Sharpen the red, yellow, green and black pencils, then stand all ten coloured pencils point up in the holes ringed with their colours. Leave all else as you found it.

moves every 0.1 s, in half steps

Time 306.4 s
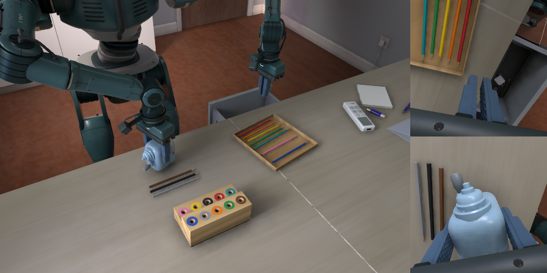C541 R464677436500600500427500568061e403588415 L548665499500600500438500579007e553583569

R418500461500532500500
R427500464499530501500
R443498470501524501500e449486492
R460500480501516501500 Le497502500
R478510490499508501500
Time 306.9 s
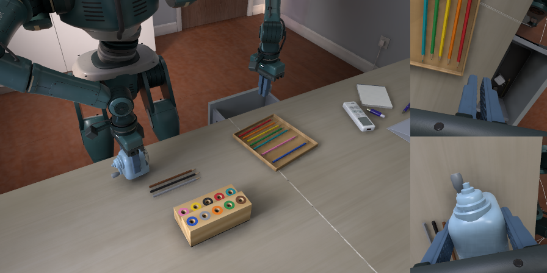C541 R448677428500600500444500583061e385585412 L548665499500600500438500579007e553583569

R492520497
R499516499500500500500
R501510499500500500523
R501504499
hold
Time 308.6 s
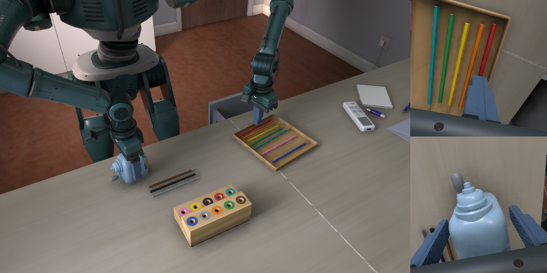C541 R448681427500600500444500583084e385587412 L542683480500600501439499579000e560585541

L499522493
L500516500e499516501
L499514501
hold
L501502499
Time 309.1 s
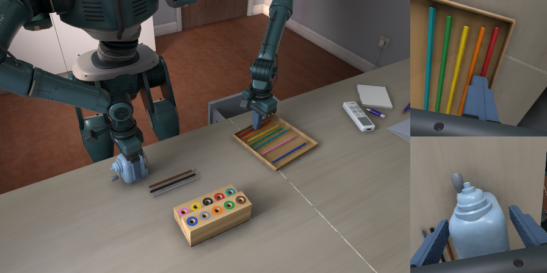C541 R448680427500600500444500583084e385587412 L542686480500600500438500579000e560588539

hold
hold
R500476500
R500450500500500500526
R497430497 L503502497
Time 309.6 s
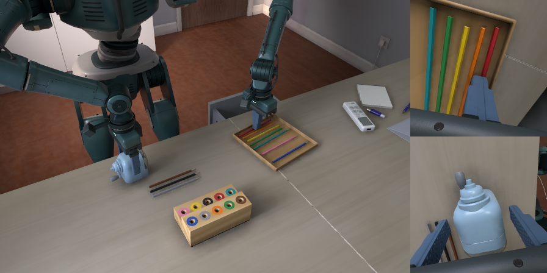C541 R447673427500600500444500583089e384584411 L542686480500600500439500579000e560588539

R490420495501498499500 L506502495
R479426489501486499500 L508502490
R468440483501474501500e460456504 L506502492
R460454477501468501500 L503502494
R456462475500470500500 L503500497499502499500
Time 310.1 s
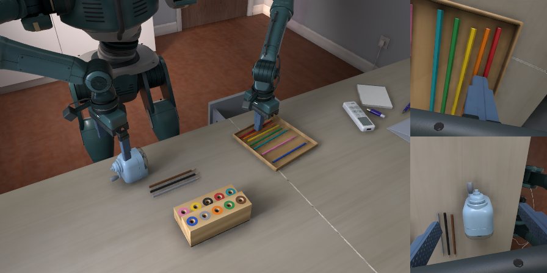C541 R439656423500600500429500570110e373573412 L543686478500600500439500579000e560589538

R461474478500476500500 L501496499
R471484483500482500500 L501488504500500500510
R483492491500490500500 L512472522500500500508
L524462541
L528464548
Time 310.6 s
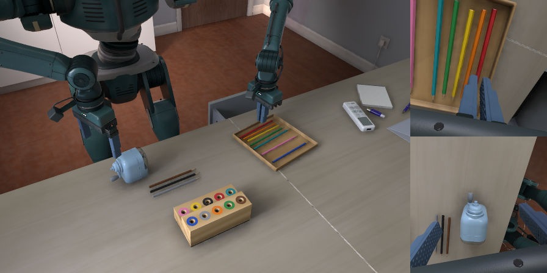C541 R434652420501600500421500562110e364570413 L547679484501600500439501579006e560587546

L525470545501500501500
L514482525
L504494507
hold
hold
R499500499501492499500 L485510481
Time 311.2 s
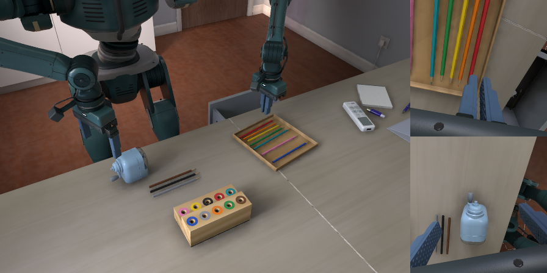C541 R434653420501600500421500562110e364570413 L550676489500600500439500579006e558585554

R499502499503484494500 L472522463
R497502497505476490500 L471532459e510506440
R497500497506468489500 L476538468e505510444
R496502498506466486500 L487534482e502512460
R496504498506466486500 L496526496e501506480
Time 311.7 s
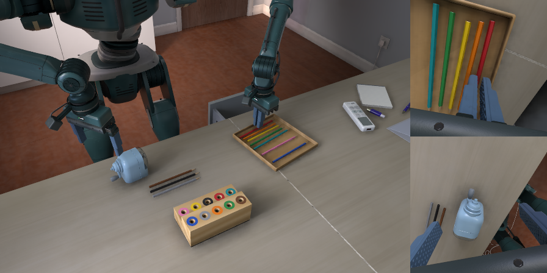C541 R433653419508599506409505541110e358572414 L543685480500600501439500579006e560588540

R497502497503466486500 L499520499e500506492
R497500497502466485500 L501518499499500499494e500504494
R494502497502466485500 L500516500500500500500
R496504496502466485500
R499502496501466483500
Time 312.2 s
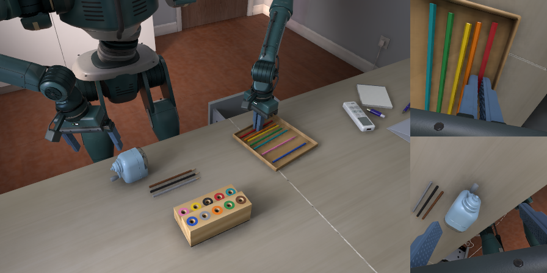C541 R432654418519597513402518509110e351576416 L543687480500600500439500579005e560588538

R499502496501466483500
R497502497499466482500
R497502497499466482500
R497502497499468482500
R497504497497468481500
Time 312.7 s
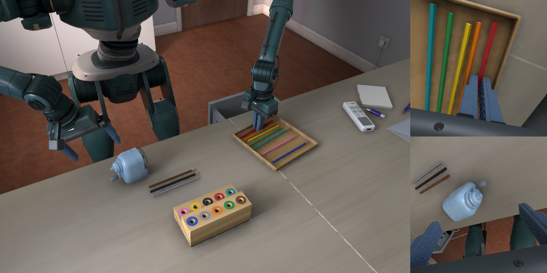C541 R431654418530593521409535478110e344580419 L543687480500600500439500579005e560588538

R499504496495468480500
R499504496495468480500
R497502497495470480500
R497502497495470480500
R497504497494470478500 L500508503
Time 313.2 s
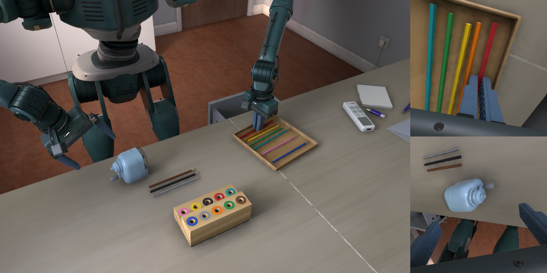C541 R430655417541587527428549450110e339585422 L543687480500600500439500579005e560588538

R500504497493470477500
R499504496493470477500
R497504497491470478500
R497504497490472477500
R497504497490472477500
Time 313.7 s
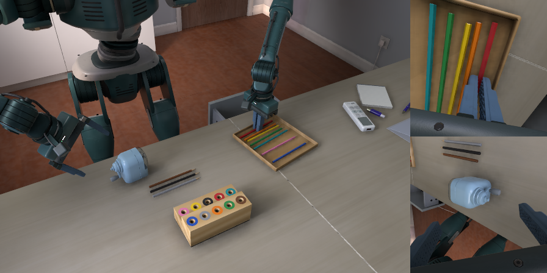C541 R429656416550580534457557429110e336589424 L543687480500600500439500579005e560588538

R499504499490474477500e494510505
R499504499488474475500
R499504496487474474500
R499504496487474474500
R499504499487476474500
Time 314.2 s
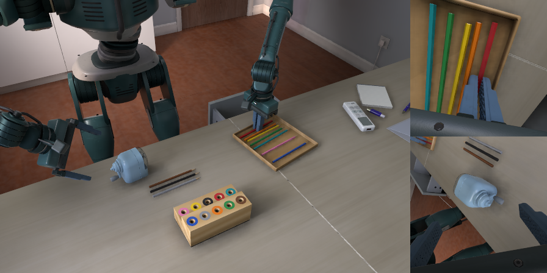C541 R429657415559571539491554416110e334593426 L543687480500600500439500579005e560589539

R499506499487476474500
R500506497487476474500
R501506499486478472500
R500506500484478474500
R499504499484480474500
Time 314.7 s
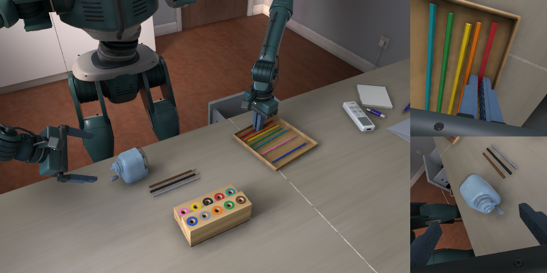C541 R428658415566560544522541411110e333598428 L543687480500600500439500579005e560589539

R501504499483480472500
R501506499483480472500
R503506500483482472500
R503506500483482472500
R504506502484484474500
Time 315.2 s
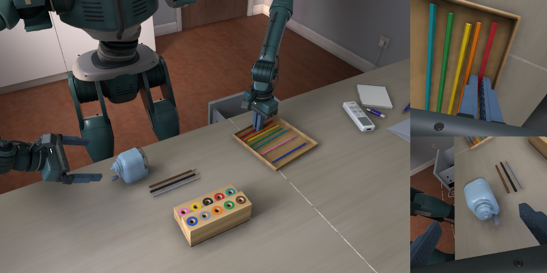C541 R428660415572549548547516413110e333603430 L543687480500600500439500579005e560589539

R504506502486486475500
R503504500488490481500
R501502501491494487500
hold
hold
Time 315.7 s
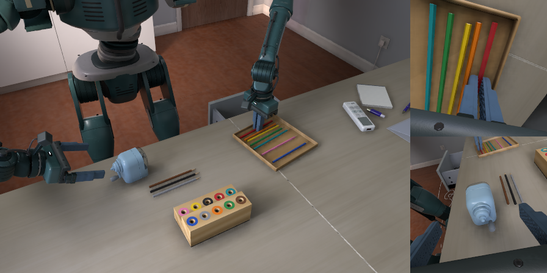C541 R429660415576542550555500417110e334607431 L543687480500600500439500579005e560589539

hold
R504512499500498500460e509500495 L500494503
R506524497500498500460 L499480501500502500500
R506526497500500500460 L492470494499508501500
R501526499500500500460 L483472491499516501500
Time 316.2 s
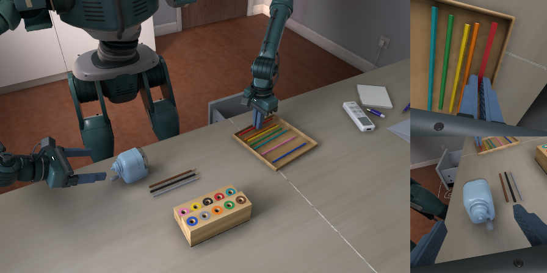C541 R430664415575542551556500417090e336608430 L542684480500600500441500581005e560587540

R502526496500500500460 L475476488499526501500
R503526494500500500460 L472480485496532501500
R503526494500500500460 L471484483496536501500
R503526497500500500460 L470486484496536501500
R503526497500500500464 L471486483496536501500
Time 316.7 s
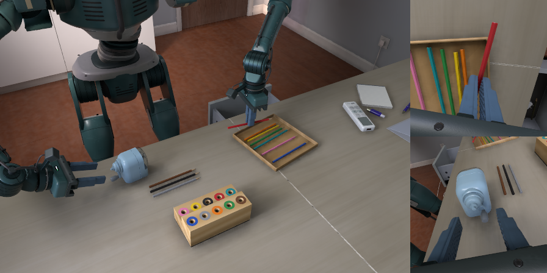C541 R430672414575542551556500417045e340612429 L535678476499600496468503595005e560586539

R504524499 L471486483494536503500
R506524497 L470486484496536501500
R508526500 L468486483494536500500
R511524503 L468488483494536500500
R513520505 L470490484494536500500e500494479
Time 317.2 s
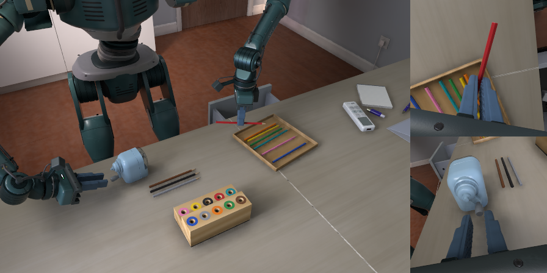C541 R433678414575542551556500417018e344617429 L526674471496600492503508600005e560586535

R512516508 L470488484494536500500
R512512508 L468488483494536500500
R514508509 L468490483493536498500
R515508511 L470490484493536498500
R515508511 L470490484494534497500
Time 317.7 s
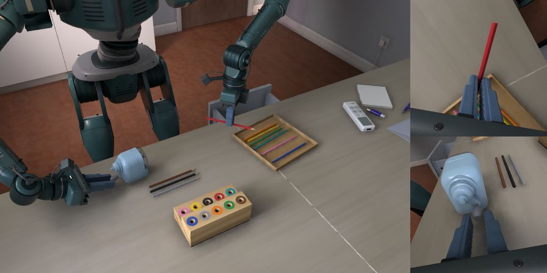C541 R436682416575542551556500417018e346619429 L518671467494599488537514592005e560585530

R514508509 L468488483494536497500
R508506506 L468490483494536497500e498494474
L468490483493536498500e496492471
Re500492494 L468490483493536498500
L468490483493534495500
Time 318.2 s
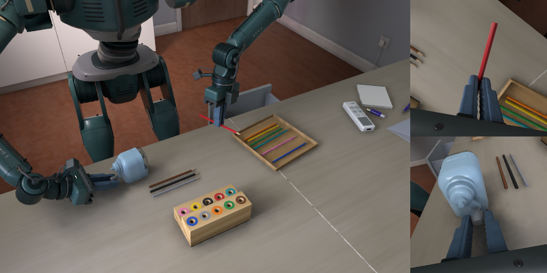C541 R438683417575542551556500417018e347619429 L509668462492598484567517573005e559584522

L468492483493534495500
L468492483493536495500
L468490483492536497500
L468490483492534497500
L470492484493534495500
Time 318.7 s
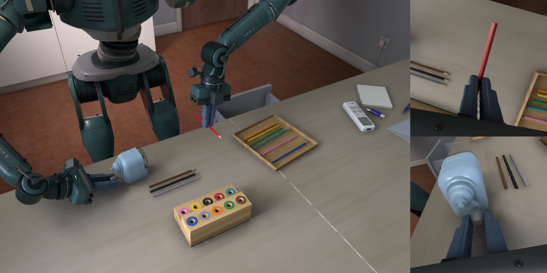C541 R438683417575542551556500417018e347619428 L500666458490597480588518545005e558583515

L468492483492536494500
L467492481492536494500e489488464
L468492483492534494500
L468494483492534494500
L468494483492536494500
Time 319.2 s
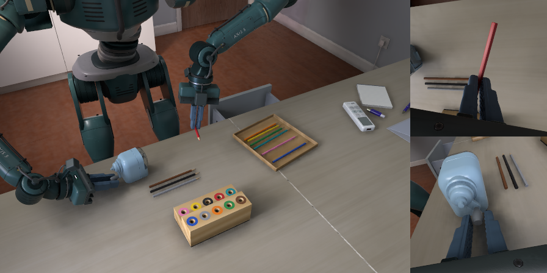C541 R438683417575542551556500417018e347619428 L491664453488596476598515511005e554581505

L468494483490536492500
L468494483490534492500
L468496483490534492500
L468498483490534492500
L468500483492532491500
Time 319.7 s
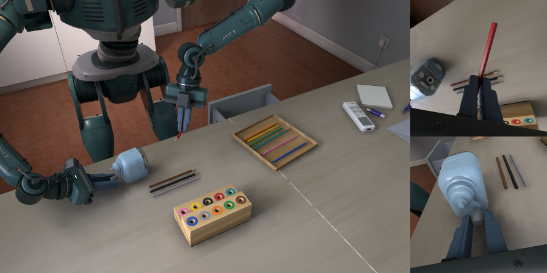C541 R438683417575542551556500417018e347619428 L482663448486595471597507477005e550580497

L470502482492532491500e479490465
L477506486493526495500
L485508492494520497500
L493506498497510497500
hold
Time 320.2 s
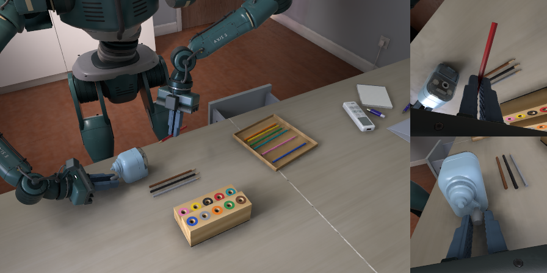C541 R438683417575542551556500417018e347619428 L477664445485594469590500456005e546580491

hold
R500500500500500500497 L500500500500500500500
hold
R500500500500500500497
hold
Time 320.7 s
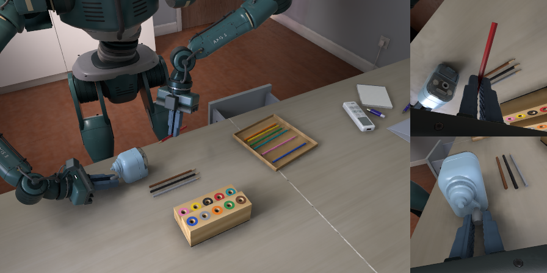C541 R438683417575542551556500417013e347619428 L477664445485594469590500456005e546580491

hold
R500500500500500500497
hold
R500500500500500500496
R500500500500500500509
L501500501501502499500
L503506503504508496500
L504512504508516490500
L505518506512524486500
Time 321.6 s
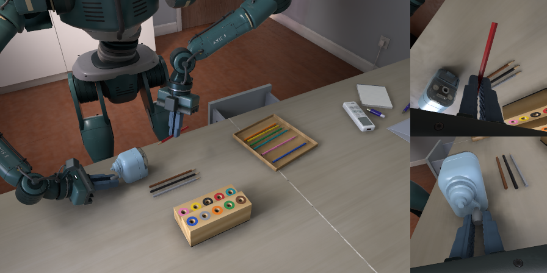C541 R438683417575542551556500417013e347619428 L477665446487595473587498450005e545579489

L504520507513528485500
L503520506515530484500
L500520506516530485500
L497522506518530487500
L497522506516530488500
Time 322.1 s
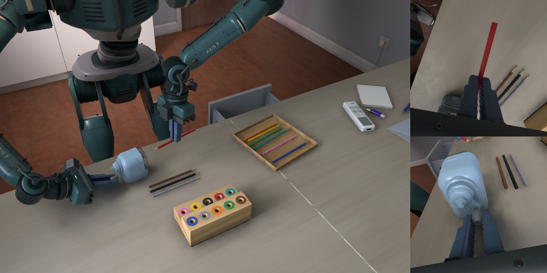C541 R438683417575542551556500417013e347619428 L477671448495599490569496427005e538577481

L494518503515528489500e467500470
L492512500513522494500e471496475
L486508494507512496500e477506481
L481506488e478506482
L478502485e481506485
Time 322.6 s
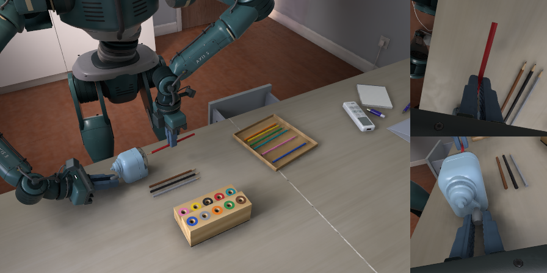C541 R438683417575542551556500417013e348619428 L474675447500600500555500417005e530578474

L478500485e484508488
L474500483e482506486
L470500482e473506482
L467500479e473506482
L468500477e474508483
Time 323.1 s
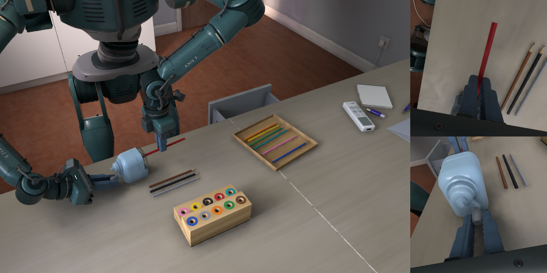C541 R438683417575542551556500417013e347619428 L466675442500600500556500417005e524580470

L478498485e482502489
hold
hold
hold
hold
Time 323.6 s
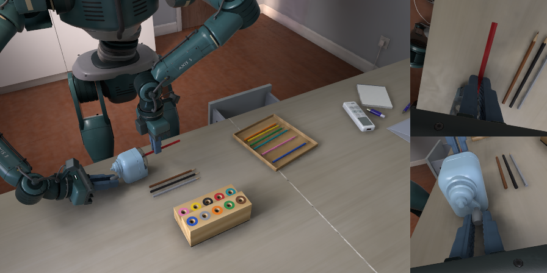C541 R438683417575542551556500417013e348619428 L464675440500600500556500417005e521580468

hold
hold
L500500500500500500540
L500500500500500500540
L500500500500500500540
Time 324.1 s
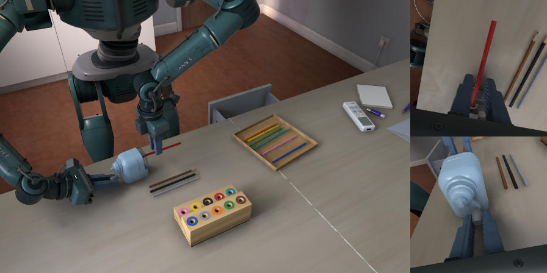C541 R438683417575542551556500417013e348619428 L464675440500600500555500417022e521580468

L500500500500500500540
L500500500500500500540
L500502500500500500537
hold
hold
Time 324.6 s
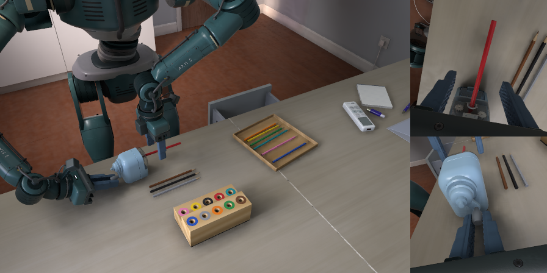C541 R438683417575542551556500417013e348619428 L464675440500600500555500417067e521581468

hold
hold
L489502494
L468506477
L448512464
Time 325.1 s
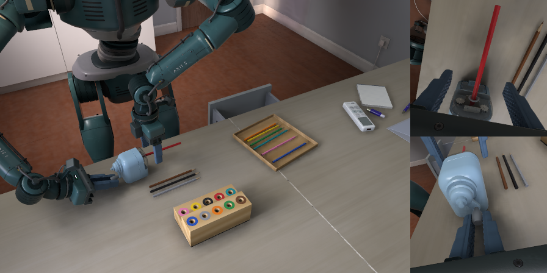C541 R438683417575542551556500417013e348619428 L459676437500600500556500417073e518582466

L434520457
L435520459e432526476
L446512465
L464506476
hold
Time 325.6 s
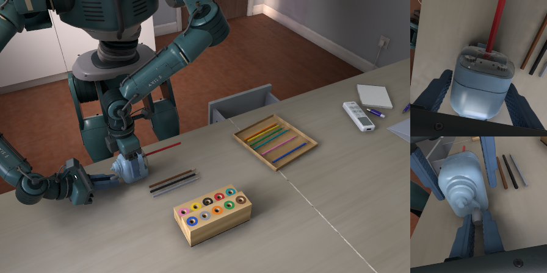C541 R438683417575542551556500417013e348619428 L445680428500600501556500417073e503589461

L499500499
L501500499499500501471
hold
hold
hold
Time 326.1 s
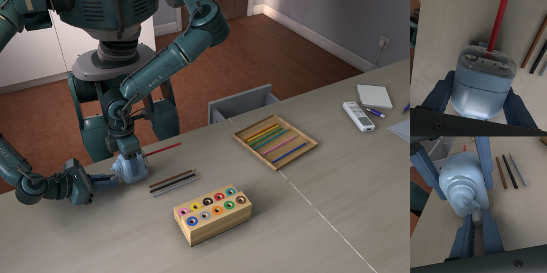C541 R438683417575542551556500417013e348619428 L445680428500600500555500417061e503589461

hold
hold
hold
L500504500
R498500504 L501508499
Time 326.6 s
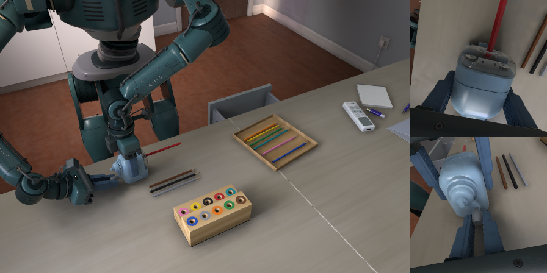C541 R438683417575542551556500417013e348619428 L445680428500600500555501417061e503589461

R483500523
R470494541500500500500 L501508499499500499500
R470470541
R479444530
R497428503
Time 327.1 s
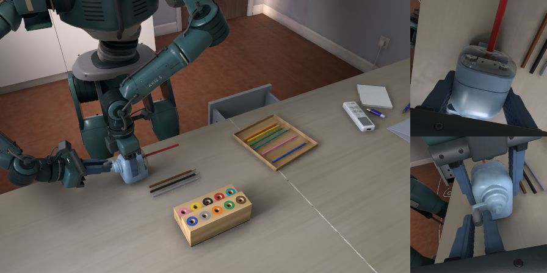C541 R433674425576543550555500416013e337613432 L445680428500600500555500416061e503589461

R512432478
R527458459 L503508500
R535488449
R532530452
R521562467
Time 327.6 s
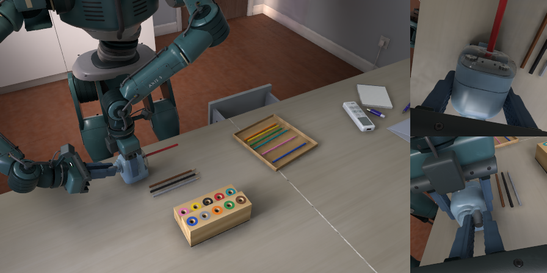C541 R440671415575541551556500417013e344613427 L445680427500600500556500417061e503589461

R503578497
R485576525
R470546547
R465510554
R468470548e447468513
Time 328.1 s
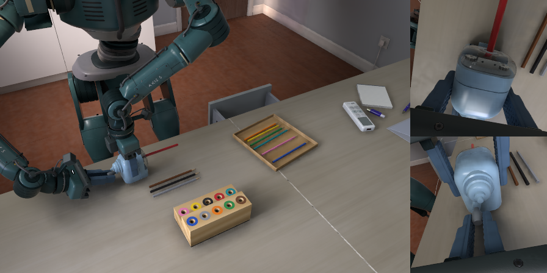C541 R434682423575542550555500417013e343619431 L445680428500600500555501416061e503589461

R477438532e450454505
R499424501
R514430479
R527458459
R535490449
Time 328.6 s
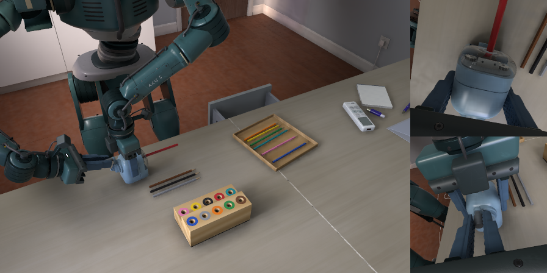C541 R436667420575542551556500417013e338611429 L445680428500600500556500417061e503589461

R530528453
R520562468500502500500
R501580499
R485576525
R470548547
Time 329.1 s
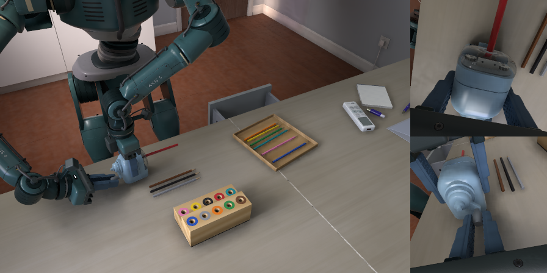C541 R438682417576541550555500417013e347620429 L445680428500600500555501417061e503589461

R465512554e457488518
R468470548
R479440533
R497424503
R514430479
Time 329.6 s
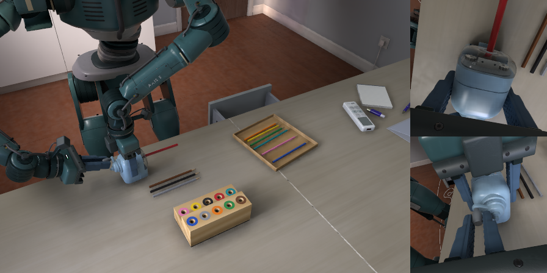C541 R433671424576543549555500416013e336612432 L445680428500600500555500416061e503589461

R526458460
R535488449
R530530453
R521564467
R502578496
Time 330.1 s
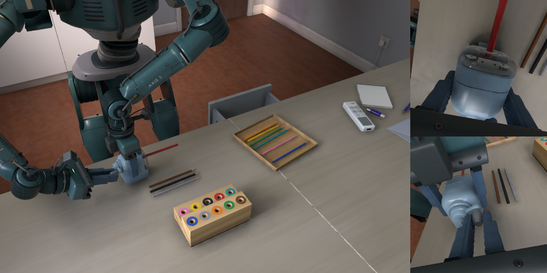C541 R440675414576542550555500417013e346616427 L445680428500600500555500417061e503589461

R485574525e508526512
R469548550
R463510555
R468470548
R479440530
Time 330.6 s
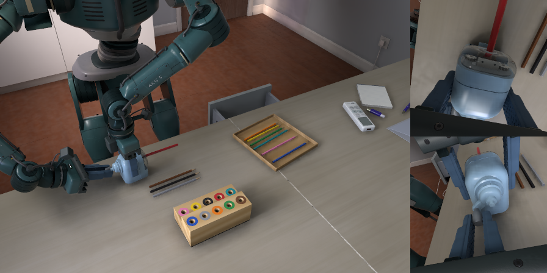C541 R433678425576542550555500417013e339617432 L445680428500600500555500417061e503589461

R497428503
R514432479
R527458459
R535488449
R532528452
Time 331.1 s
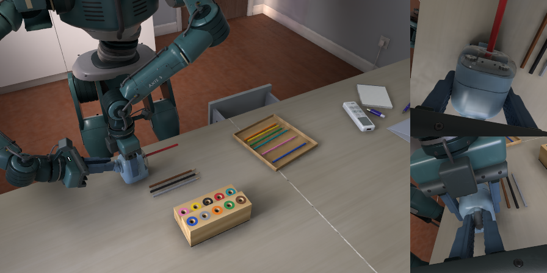C541 R438668417575542551556500417013e341612429 L445680428500600500556501417061e503589461

R521562467e552532488
R500578497
R483576526
R470546547
R465512554
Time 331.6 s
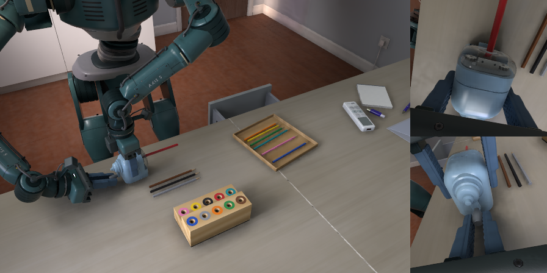C541 R436683420576542550555500417013e346620430 L445680428500600500555501417061e503589461

R470470547
R477438532
R497426503
R512432478
R527456459
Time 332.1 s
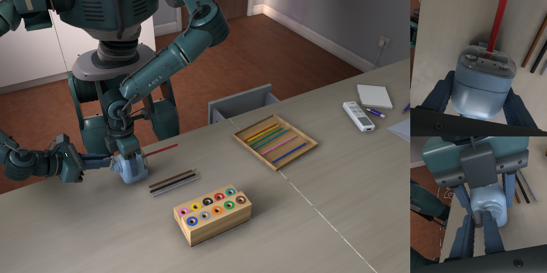C541 R434668422575543550555500417013e336611431 L445679428499600500555500417061e503589461

R535490449e542504472
R530530453
R520562468
R501574499
R486570523
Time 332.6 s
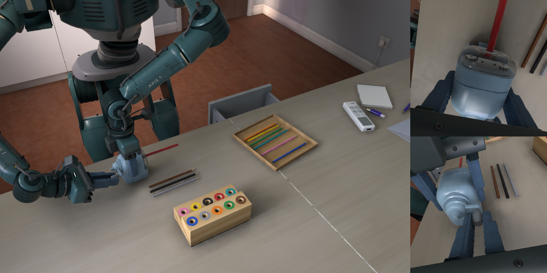C541 R440679415576542550555500416013e347618428 L445680428500600500554501416061e503589461

R485544525
hold
R499504501
hold
hold
